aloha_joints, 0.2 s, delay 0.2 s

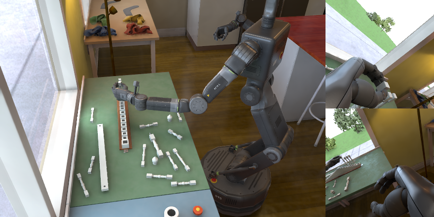R joints 0 52 17 105 111 -76 13, 372 -293 1077, -22 84 -50, 97 25 0, 24, tips 15 27 124, 24 66 125, 6 66 125, -10 40 66, -22 39 59. L joints 25 32 12 57 106 -35 2, 624 473 999, 70 -71 -7, -72 -70 -1, 10, tips 16 -35 124, 23 -61 125, 7 -60 125, -10 -42 56, -22 -42 51. Torso joints 376. Base. Camera -414 1511 1893, 46 -66 -59, -82 -58 0
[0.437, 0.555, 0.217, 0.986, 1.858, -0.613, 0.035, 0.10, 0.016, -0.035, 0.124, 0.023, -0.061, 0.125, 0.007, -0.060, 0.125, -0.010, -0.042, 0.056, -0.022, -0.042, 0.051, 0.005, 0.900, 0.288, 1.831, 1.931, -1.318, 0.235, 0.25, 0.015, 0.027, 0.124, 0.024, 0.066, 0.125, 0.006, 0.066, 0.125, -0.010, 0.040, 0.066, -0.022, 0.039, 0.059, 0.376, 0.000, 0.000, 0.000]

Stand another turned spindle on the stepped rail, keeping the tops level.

[0.432, 0.532, 0.232, 0.982, 1.860, -0.598, -0.011, 0.00, 0.017, -0.056, 0.116, 0.022, -0.051, 0.121, 0.006, -0.049, 0.121, -0.011, -0.042, 0.056, -0.022, -0.042, 0.051, 0.005, 0.900, 0.288, 1.831, 1.931, -1.318, 0.235, 0.25, 0.016, 0.027, 0.124, 0.024, 0.067, 0.125, 0.006, 0.067, 0.125, -0.010, 0.040, 0.066, -0.021, 0.039, 0.058, 0.376, 0.000, 0.000, 0.000]
